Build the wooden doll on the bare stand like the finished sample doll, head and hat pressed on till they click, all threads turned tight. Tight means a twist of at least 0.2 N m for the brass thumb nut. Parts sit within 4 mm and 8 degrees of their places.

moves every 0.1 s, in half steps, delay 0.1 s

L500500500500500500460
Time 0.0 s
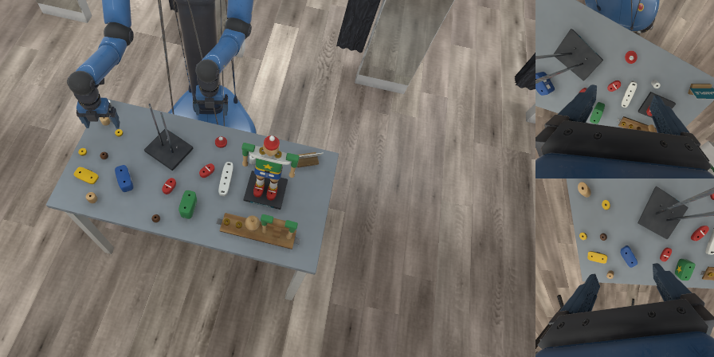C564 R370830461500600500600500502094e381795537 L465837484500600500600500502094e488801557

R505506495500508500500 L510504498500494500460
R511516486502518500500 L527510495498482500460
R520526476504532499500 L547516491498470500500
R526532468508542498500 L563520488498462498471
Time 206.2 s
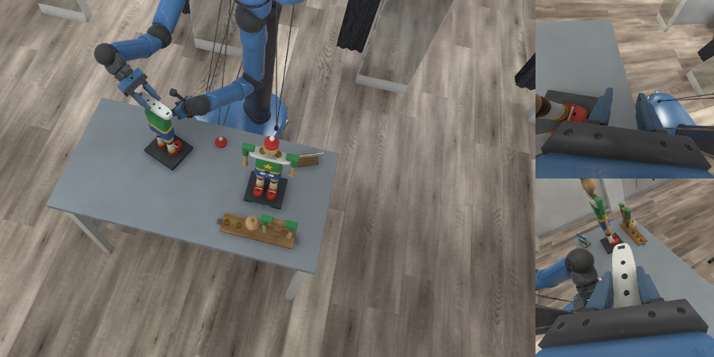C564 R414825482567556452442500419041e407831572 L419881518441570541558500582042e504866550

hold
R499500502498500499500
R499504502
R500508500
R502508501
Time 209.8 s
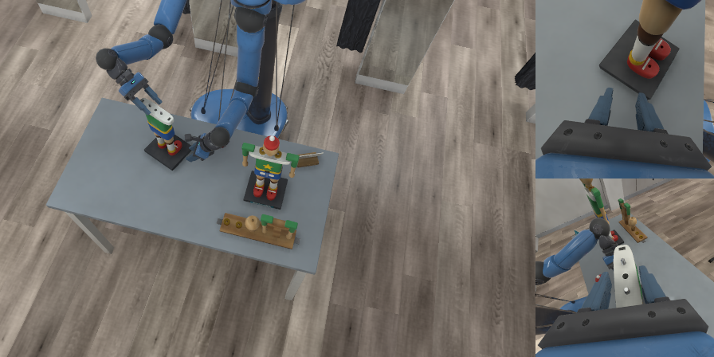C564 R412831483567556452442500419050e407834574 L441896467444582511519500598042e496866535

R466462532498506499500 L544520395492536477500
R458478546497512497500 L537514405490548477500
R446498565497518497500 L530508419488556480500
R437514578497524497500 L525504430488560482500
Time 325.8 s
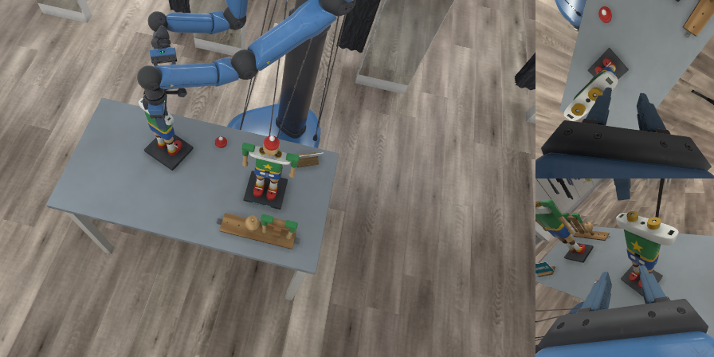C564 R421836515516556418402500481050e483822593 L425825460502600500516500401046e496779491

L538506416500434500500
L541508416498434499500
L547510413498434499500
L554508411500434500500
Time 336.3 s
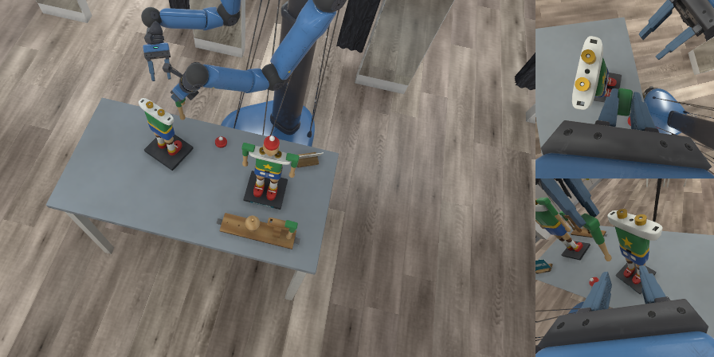C564 R409835523516556419402500481050e470822601 L428825497459587529558501582025e515811512

B507447501
B507451501
L507498497502500501500 B507458500
L506498495 B505468500
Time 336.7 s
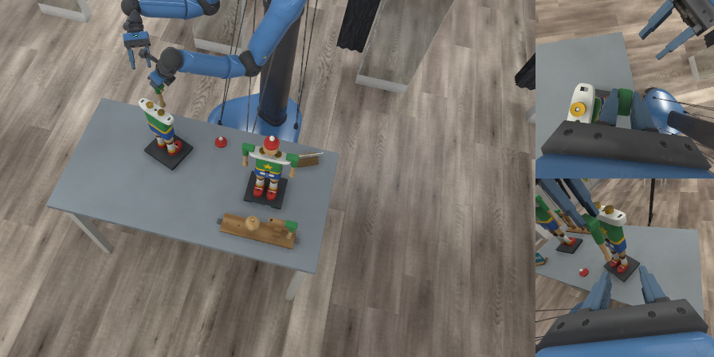C564 R389836536516555418402500481050e452822614 L408825510459587528558501582025e497811524

B503479500
hold
hold
hold
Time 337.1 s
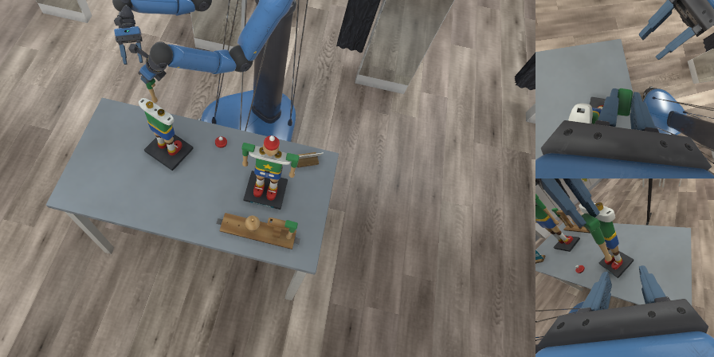C564 R385836539516555418402501481050e447822617 L403826513459587529558500582025e492811527

hold
hold
hold
hold
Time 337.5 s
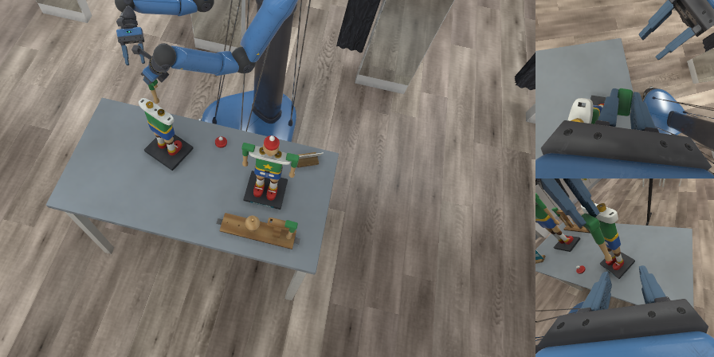C564 R386835538516556419402500481050e448822617 L405825512459586529558500582025e493811527

hold
hold
hold
L491490509502500504500
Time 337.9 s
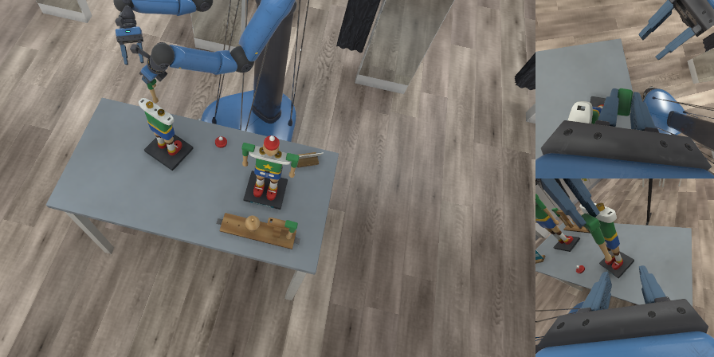C564 R385836539516556418402500481050e447822617 L404825513459587529558500582025e492811527

L476482520505500506500
L470480525504500505500
L475482521502500504500
L490490510503500502500
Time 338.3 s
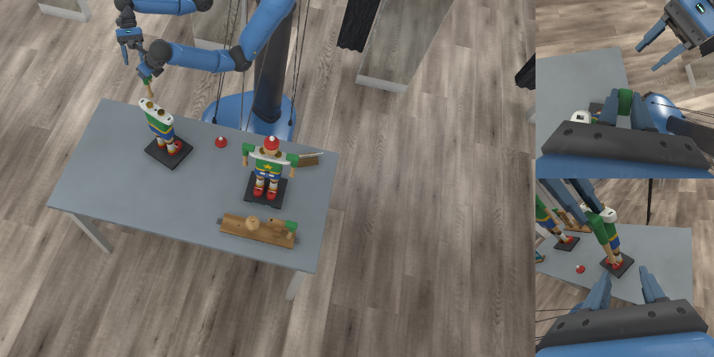C564 R385836539516556418402500481050e447822617 L399822517456584531558500581025e490809527

L508500496503500502500
L522510484
L530514479
L527514483
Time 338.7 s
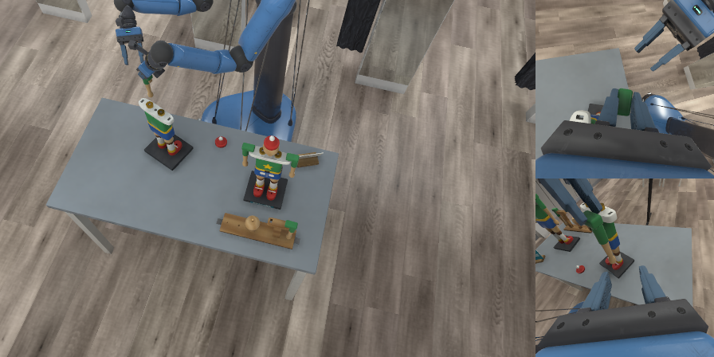C564 R385836539516556418402500481050e447822617 L402823515455583532558500581025e493811527

L519510487
L509506494
hold
hold
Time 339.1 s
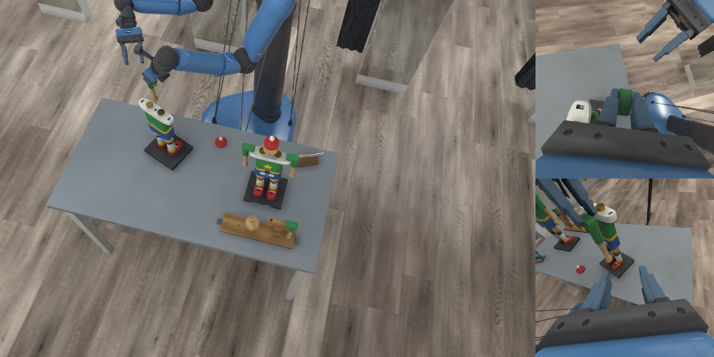C564 R385836539516556418402500481050e447822617 L405825513455583532558500581025e495812527

hold
hold
hold
L499498502
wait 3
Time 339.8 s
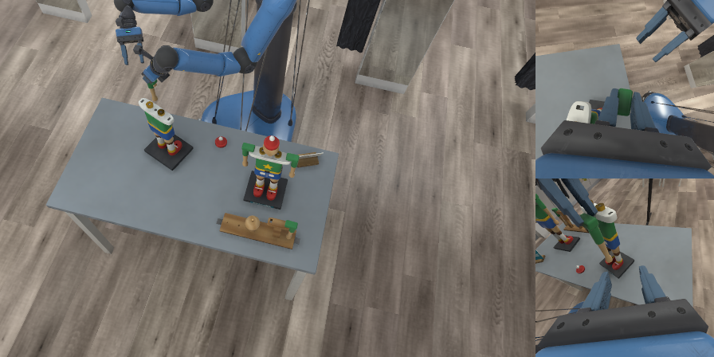C564 R385836539516556418402500481050e447822617 L405825513455583532558500581025e495812527

L486498478
L469498453
L457498440
L457500437
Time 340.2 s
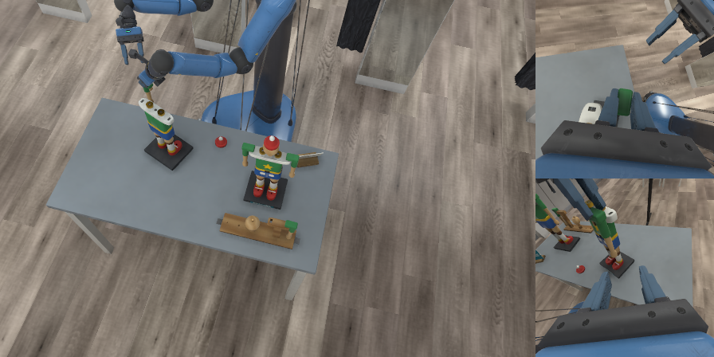C564 R385836539516556418402500481050e447822617 L399824505455583533558499581025e489808522

L468500445
L484498461
L496496478
L504498491
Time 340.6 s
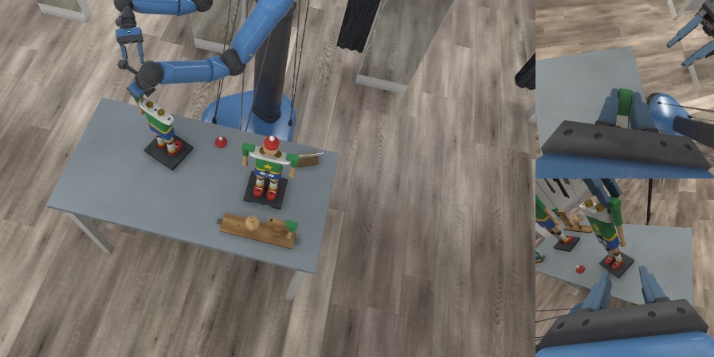C564 R385836538516556418402500481050e447822617 L394825496455583532558499581025e484803517

hold
L503500500
hold
hold
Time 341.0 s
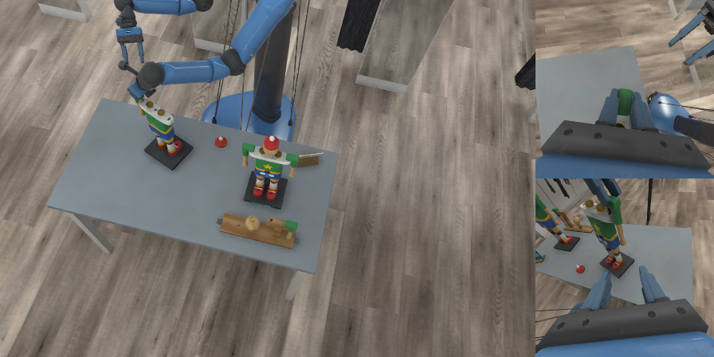C564 R385836539516556418402500481050e447822617 L395825495455583532558500581025e485803516

hold
L502496501
L500494503498500499500
L499500502
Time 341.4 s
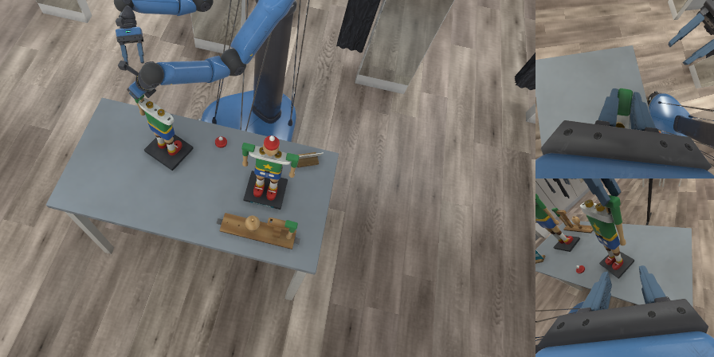C564 R385836539516556418402500481050e447822617 L395824495455583532558500582025e485803516

L500506500
L500510500
L500510500
L500510500
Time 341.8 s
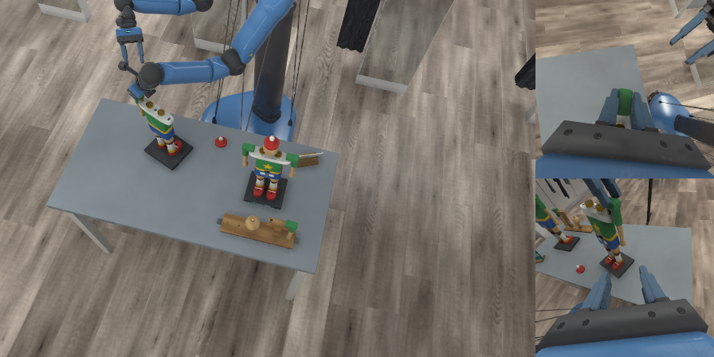C564 R385836539516556418402500481050e447822617 L395826495456584532558500581025e485803517

L502512501
L502512501
L500510500
hold
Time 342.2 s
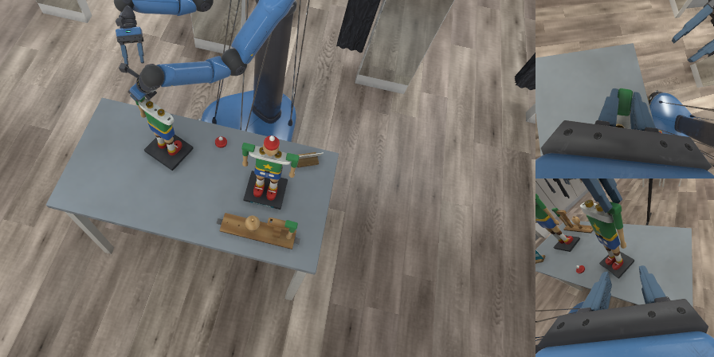C564 R385836539516556418402500481050e447822617 L395829495456584532558500581025e485804517

hold
hold
R489500519502506501522 L502500501500500500510
R475500541504514501500
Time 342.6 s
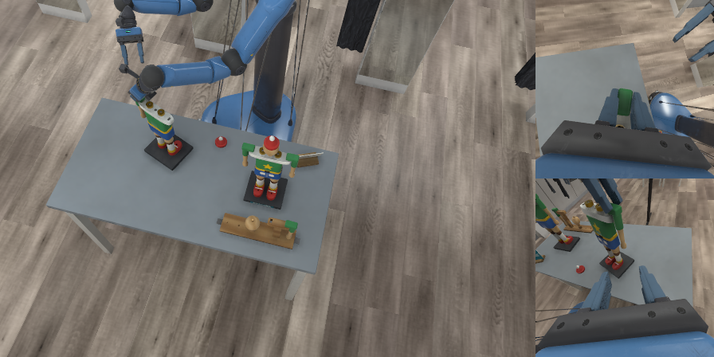C564 R384836540515556418402500482050e448822617 L395829495456584532558500581025e485804517

R461498561506520502500
R452500577507526500500
R444502592510530500500
R435500604510534500500
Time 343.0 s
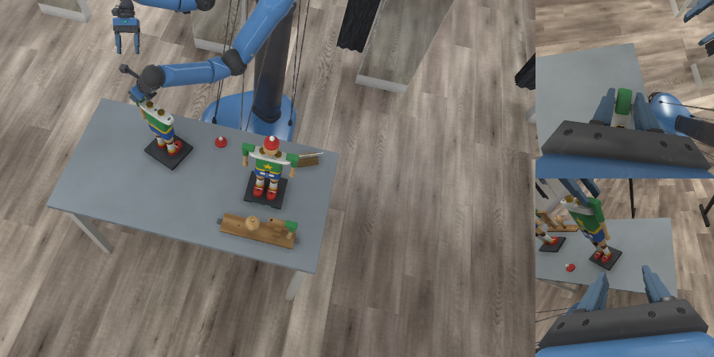C564 R374836557499561420400500501072e450822619 L395829495456584532558500581035e486804517

R432500609511536498500
R433500607511536498500 L500496500
R437500598511534498500 L504484498
R448500586508528499500 L506470495
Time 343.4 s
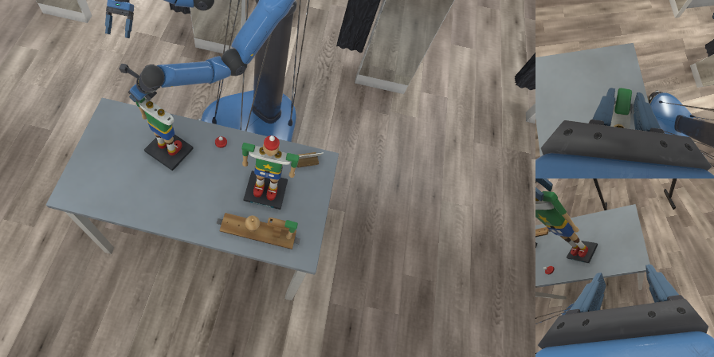C564 R360836580480566428404500527072e447822619 L395827495456584532558500581035e485804517

R458500569508522499500 L511456491500498500500
R469500549506518499500 L511448488498494499511
R484500526503510500500 L505458486496486495500
R494500508 L499476484494476491500
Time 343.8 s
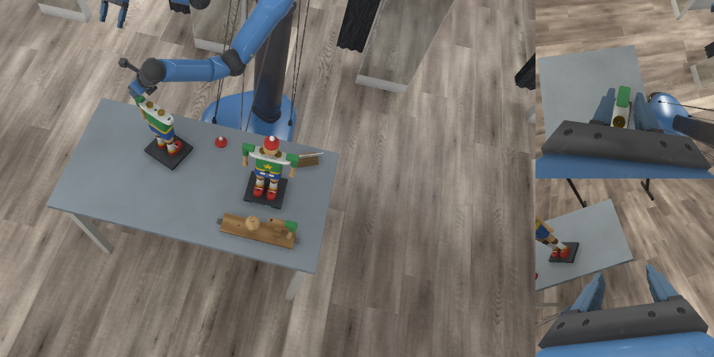C564 R353836591472569433408500539072e445822620 L397818493455585528553500585035e484802515

R499500502 L491492481492466487500
L485502480493458483500
L479504478494454481500
L477504474494456481500
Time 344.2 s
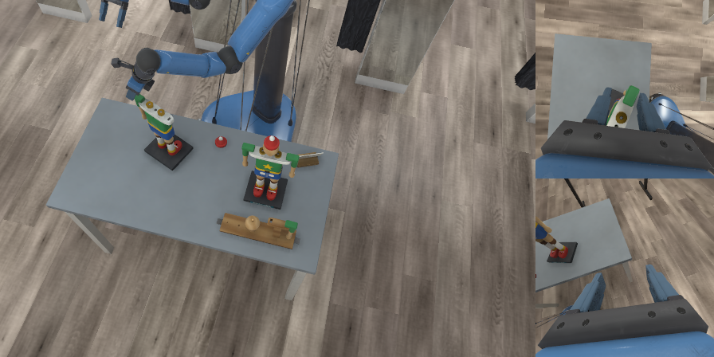C564 R353836591472569434408500539072e444822620 L394817488460591511526500597046e480800517

L478502472496458482500
L480502473498458482500
L484500478499464484500
L489498485498474489500
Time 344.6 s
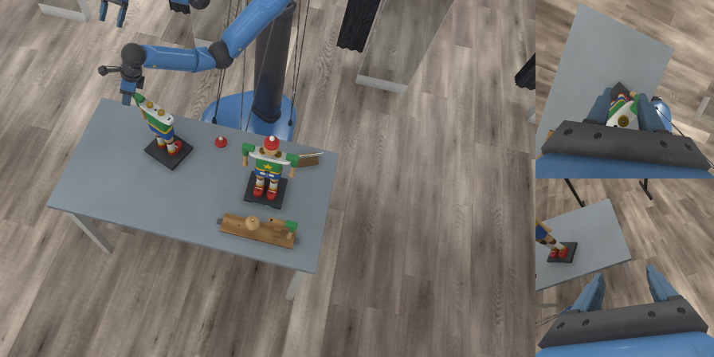C564 R353836591472569434408500539072e444822620 L390818483471596500498500600046e474794517

L496498492499486494500
hold
hold
L500500500500500500500
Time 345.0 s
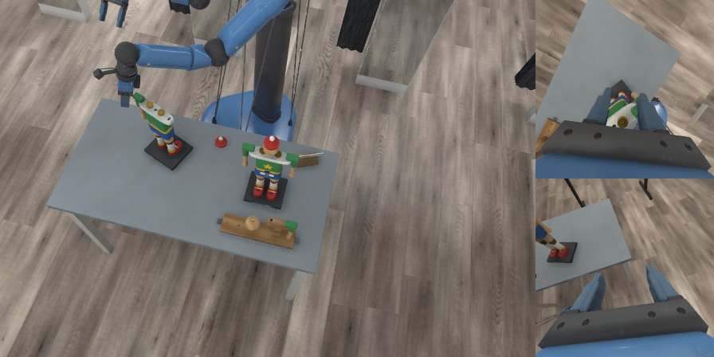C564 R353836591472569434408500539072e444822620 L389818482474597497489501599046e470791516

hold
B501503502
B503513510
B506527520
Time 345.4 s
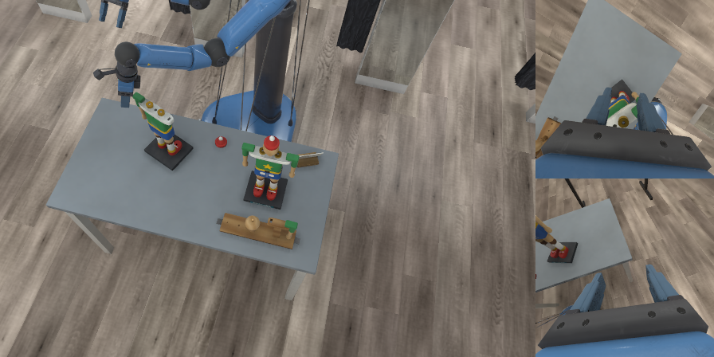C564 R354836588473569433408500538072e445822617 L390818479475597496488501599046e472791514

B508541530
B510551537
B511557541
B511559542
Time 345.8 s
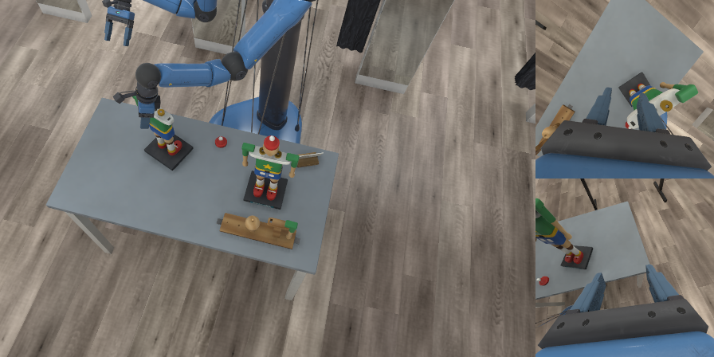C564 R366836560479569431405500530072e453822601 L413818454475597494479501598046e487791500

B510556541
R497500509500500500500 B509548536
B507538529
B505526520
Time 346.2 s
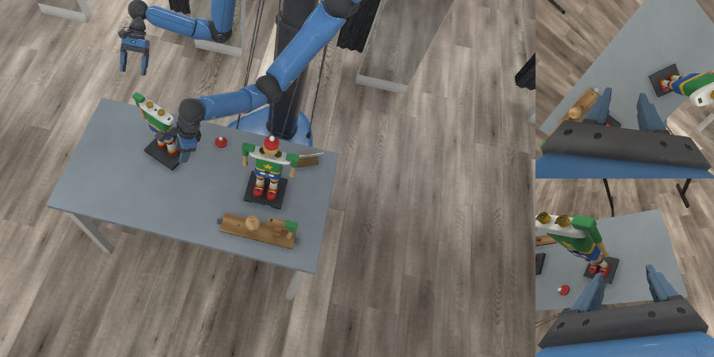C564 R389836521487570429402499517072e471822571 L449818423476597491467500594046e520791476

B502513510
R494502505
hold
hold
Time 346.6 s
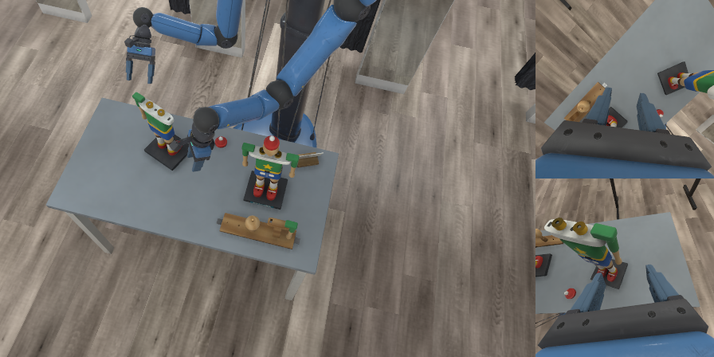C564 R392836517489570429401500516072e474822568 L454818420476597491465500594046e524791474

hold
hold
hold
hold
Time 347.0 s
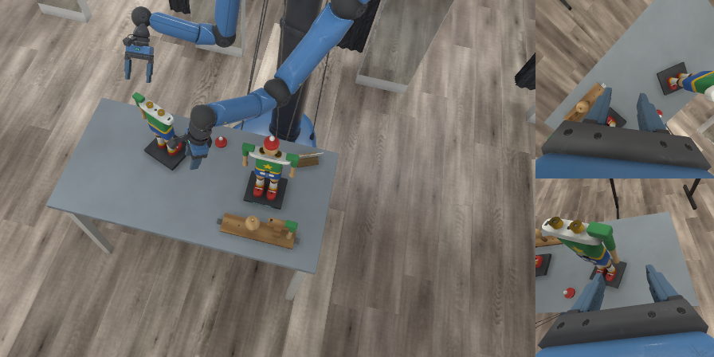C564 R392836517489570429401500516072e473822568 L454818420476597491465500594046e524791474

hold
hold
L511502485502506490500
L529506463507512481500
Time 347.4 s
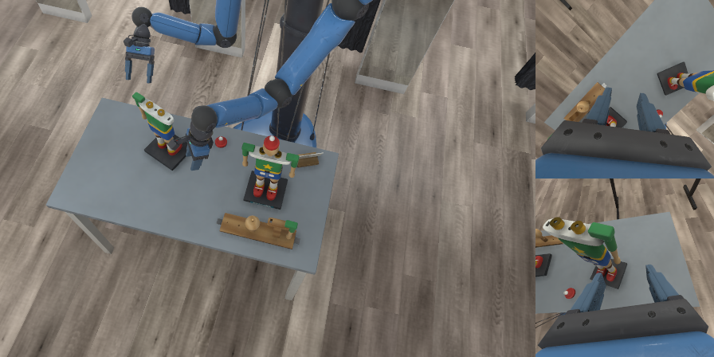C564 R392836518489569429401500516072e474822568 L454818419479597491467501594046e524790472

L546510443511516475500
L558512430508520472500
L568516419505524475500
L578520416503526479500
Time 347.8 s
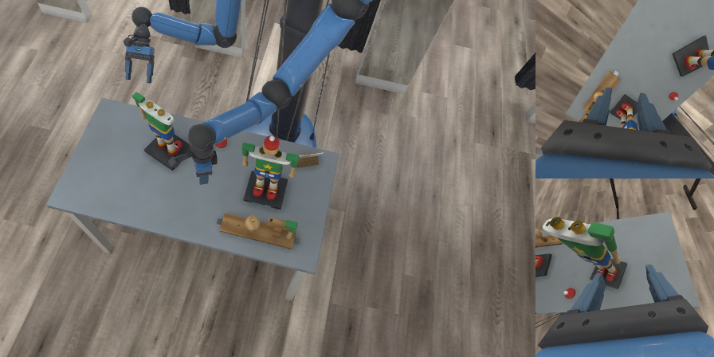C564 R392836517489570429401500516072e474822568 L466821404497600499481500598046e522778461

L585524415501526489500
L586528419500526500500
L590534424499526508500
L591538431499524517500
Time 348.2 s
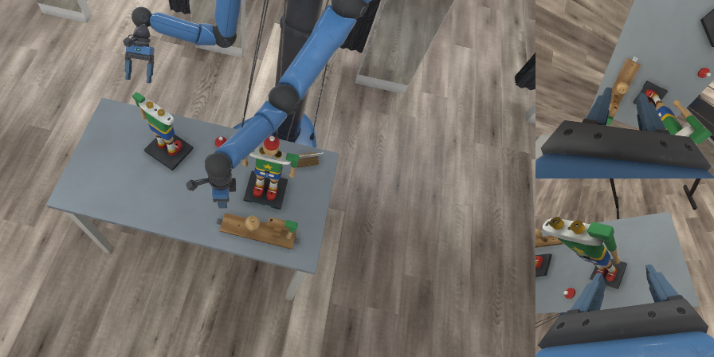C564 R392836517489569429401500516072e474822568 L485828386500600500501500600046e531774451

L595546446500520521500
L600548463501518520500
L602552484501516517500
L603554502502514514500
